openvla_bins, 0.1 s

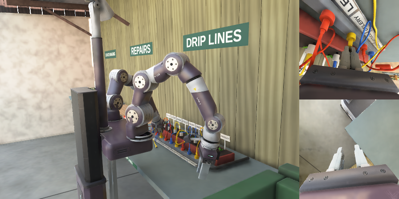R 211 299 904, -16 95 28, 5 -27 96, 32. L 92 250 1779, 28 67 69, -92 -3 40, 6. Base. Camera 636, -4 -98 -17

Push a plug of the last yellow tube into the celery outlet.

128 128 128 128 128 128 87 128 126 128 129 128 128 0 128 128 128
